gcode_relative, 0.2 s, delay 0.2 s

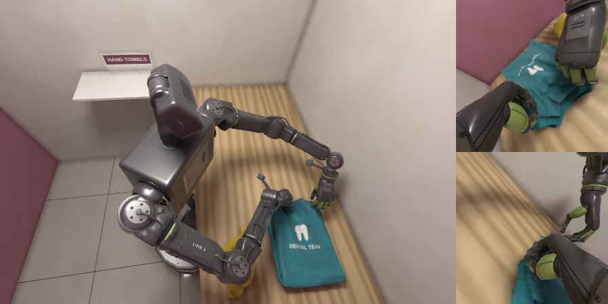R 428 178 60, -3 4 -100, 64 76 1, 0, tips 16 47 121, 26 56 125, 4 57 124, -13 53 122, -27 54 109. L 574 240 95, -5 -1 -100, -28 96 1, 9, tips 16 -40 120, 21 -61 123, 4 -67 124, -12 -71 121, -28 -73 109. Base. Camera 309 -303 1020, -18 54 -82, 91 42 7

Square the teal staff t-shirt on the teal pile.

T2 G91 G1 X0.8 Y-2.5 Z-9.0 A0.0 B0.0 C0.0 S32.0
